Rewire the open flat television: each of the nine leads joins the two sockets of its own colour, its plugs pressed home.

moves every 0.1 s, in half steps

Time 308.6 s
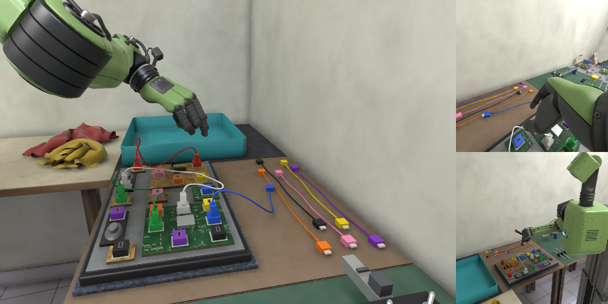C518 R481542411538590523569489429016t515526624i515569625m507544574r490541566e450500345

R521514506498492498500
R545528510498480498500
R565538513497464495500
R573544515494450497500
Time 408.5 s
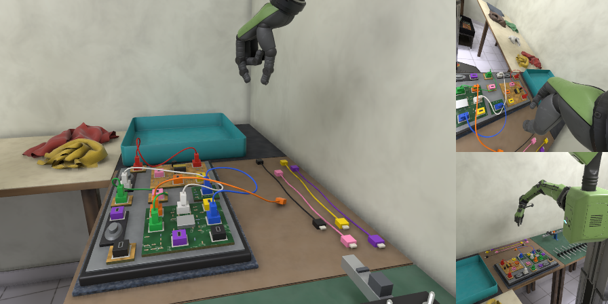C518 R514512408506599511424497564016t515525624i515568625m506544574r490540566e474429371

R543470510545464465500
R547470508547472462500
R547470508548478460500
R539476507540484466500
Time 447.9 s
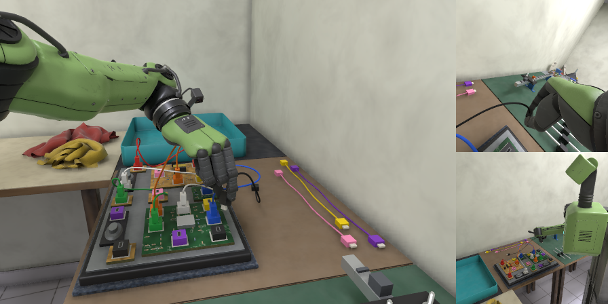C518 R496555362530595491552476418006t515532624i515562626m507545563r490543556e440503320

R449534524535536488500
R458532521530534493500
R471530517521526498500
R481528513512518500500
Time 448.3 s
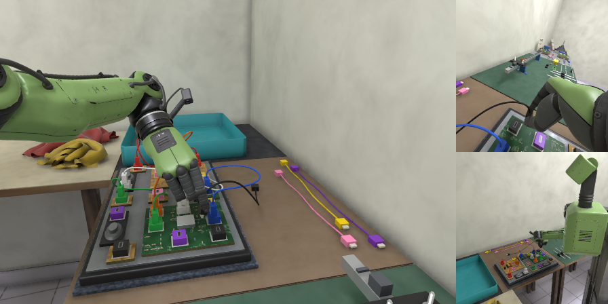C518 R487562367536593504529493405006t515532624i515562626m507545563r490543556e433511323

R491520506506512501500
R497512504
hold
R500502500500500500500
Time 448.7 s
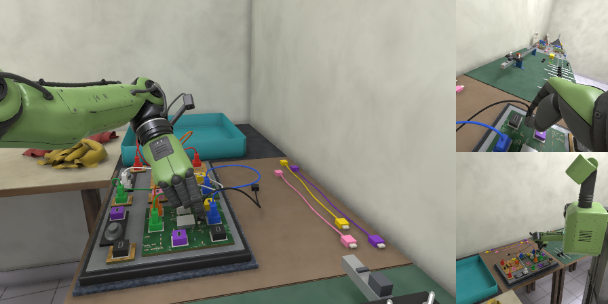C518 R486565368535593505524496403006t515532624i515562626m507545563r490543556e432513325

hold
hold
R522506504500502500500
R541512507500504502500
R543516510
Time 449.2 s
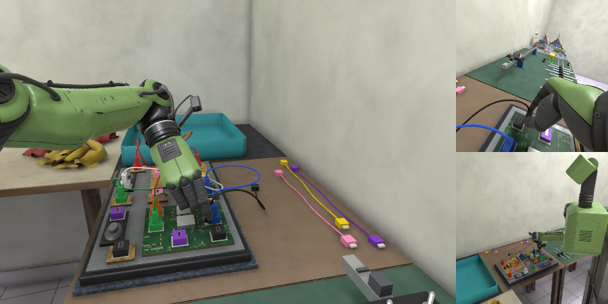C518 R490567368535594504523495403006t515532624i515562626m507545563r490543556e433514328

R533516508500502502500
R518512503500500502500
R506510501500500502500
R502508500t500510498
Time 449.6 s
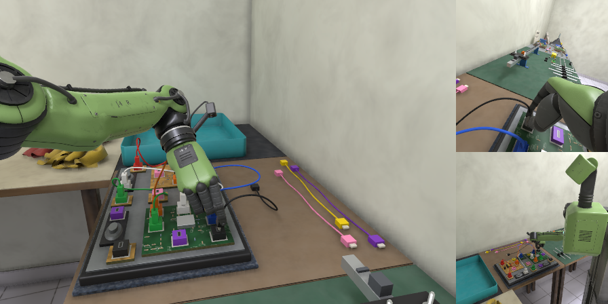C518 R495570369533594503522496403006t515532624i515562626m507545563r490543556e434515331

R500506500
R498504500500500500500
hold
R496504497t500513496i502489497
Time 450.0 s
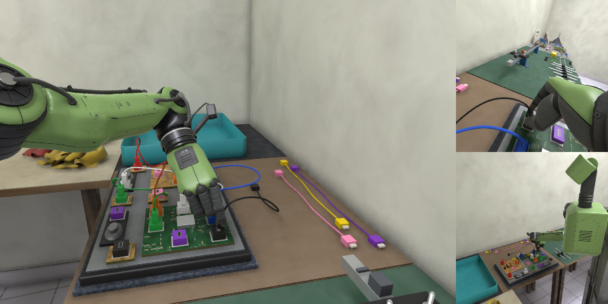C518 R495570370533594504522496402006t515532625i515562625m507545563r490543556e434515331

R494504497t500514495i502487496
R494504497t500516495i502486496
R494504497t501517494i503484495
R492504497500500502500t501519493i503482494
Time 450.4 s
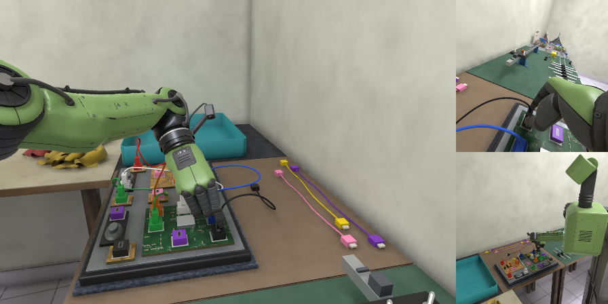C518 R494571369533594504522496402006t515533624i516562626m507545563r490543556e434515331

R490504496t501520493i503481493
R490504496
hold
hold
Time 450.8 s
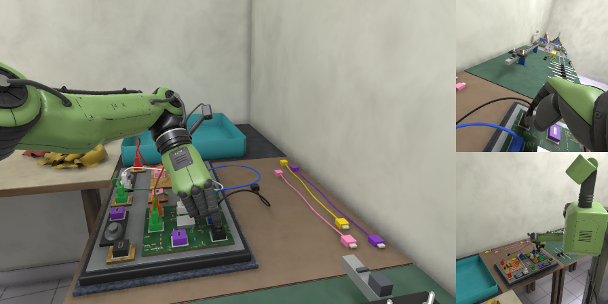C518 R492571369533594504522496403005t515533624i516562626m507545563r490543556e433515330

R500504498
R502504498
R502504498
hold
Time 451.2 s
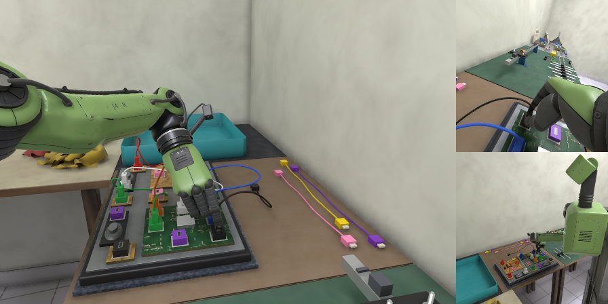C518 R493571369533594504522496402005t515533624i516562626m507545563r490543556e433515331

hold
hold
Rt501523491i504477491
Rt503535483i506466483
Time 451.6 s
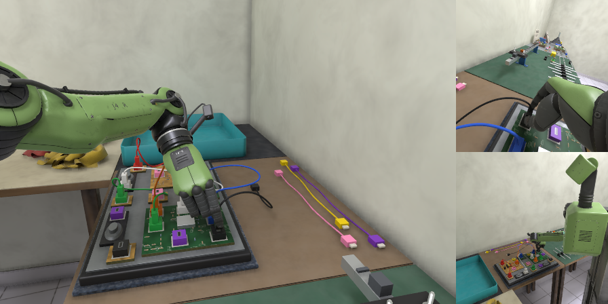C518 R493571369533594504522496403005t515533624i518562626m507545563r490543556e433515331

Rt504539480i506462479
R501504496497494504500i506461478
R501504494495492503500
R499504494500504500500
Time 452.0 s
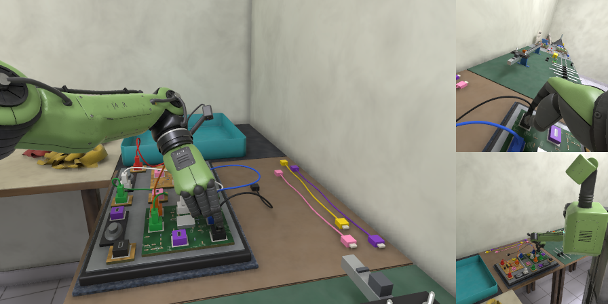C518 R493571369532595504525496403004t515534624i515562625m507545563r490543556e434515330

R499504496500516498500
R500504502497514506500
R503504509491504515500
R503504507491490517500
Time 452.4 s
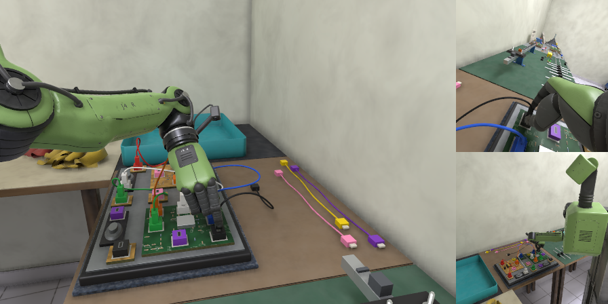C518 R493571370527596499519493402004t515534624i515562625m507545563r490543556e434516335

R502506502494482509500
R495508491505486495500
R493510484513496484500
R497510491503510496500
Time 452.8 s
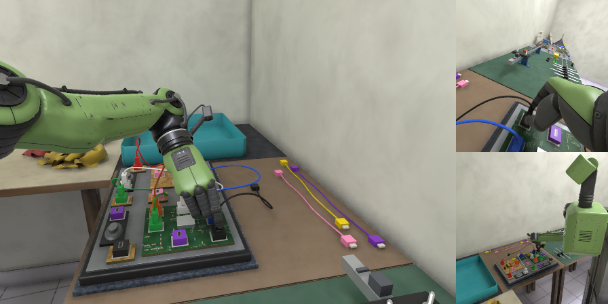C518 R493571369531595504526495404004t515534624i515562625m507545563r490543556e434515330

R504510499489518514500
R502510502497514506500
R492512499510504490500
R495512493504490499500
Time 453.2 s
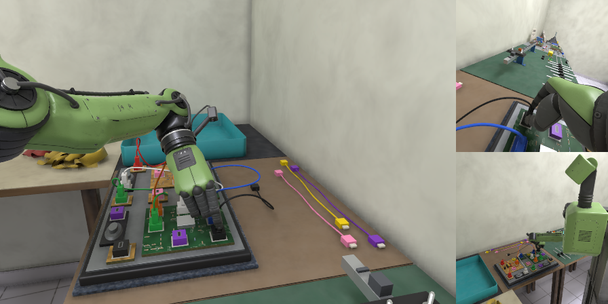C518 R493572369532595502519496402004t515535624i515562625m507545563r490543556e434516333

R503510494491482515500
R503512496494488509500
R497512495505498497500
R497514493503508496500
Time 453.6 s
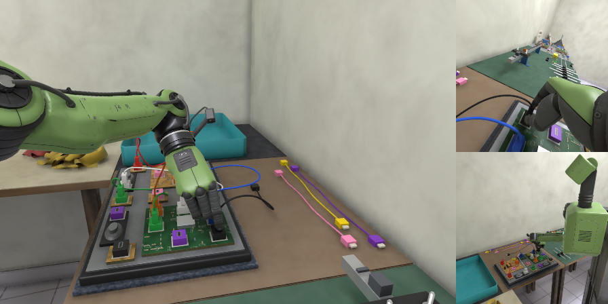C518 R493572370529596502526495403004t516535624i515562625m507545563r490543556e434515332

R501514494497516506500
R501514496495508505500
R499516496500498502500
R497518493502494500500
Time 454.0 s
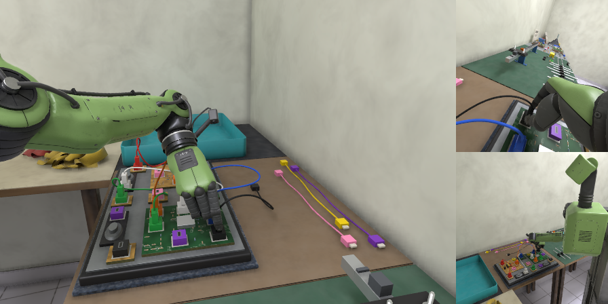C518 R493572370528596501522494403004t516534624i515562625m507545563r490543556e434516334

R499518492
hold
hold
R501514496t502521492i504478492
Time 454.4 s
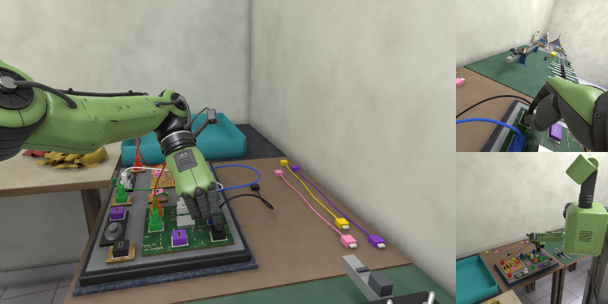C518 R493573370529596501523495403004t516534624i515562625m507545563r490543556e434516333

R501508496500500502500t500499500i500499500
R500506498t500499500i500501500
R500502500500500500500t500498500i499503500
R500500502t500498500i500504500
